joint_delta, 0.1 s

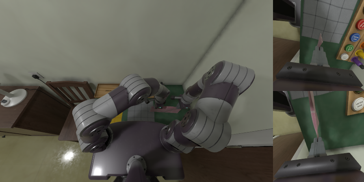R joints 32 1 54 107 -1 18 59, 290 -334 165, 0 0 -100, 100 0 0, 2. L joints -56 22 48 72 0 38 -34, 294 -157 164, 0 0 -100, 100 1 0, 2. Torso joints 790. Base. Head 0 58. Camera 10 -4 851, 53 0 -85, 0 -100 0

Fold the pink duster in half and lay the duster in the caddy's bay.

R503503500497502501496501 L499504498497499502502501 B486553500
